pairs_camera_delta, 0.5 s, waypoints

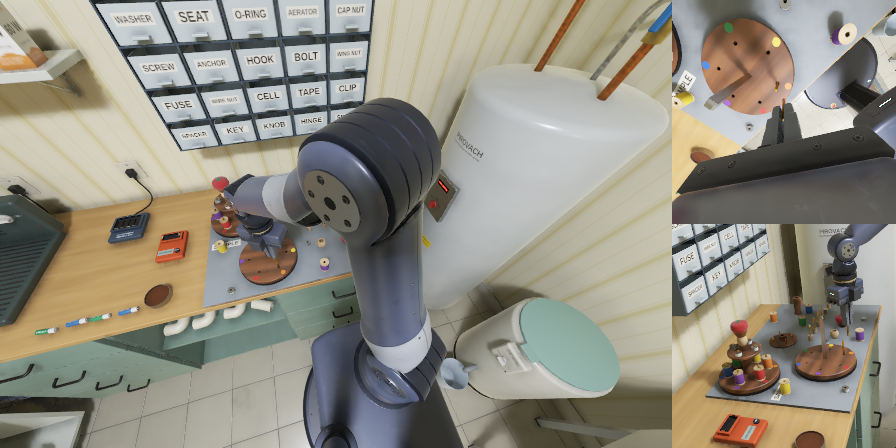R -181 80 633, 0 62 78, 97 18 -15, 4. Base. Camera 700, 1 -62 -78

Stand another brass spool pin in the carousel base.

position x=-65 y=+32 z=+39 rotation rx=-0.2 ry=+0.3 rz=+1.2 grip=-4
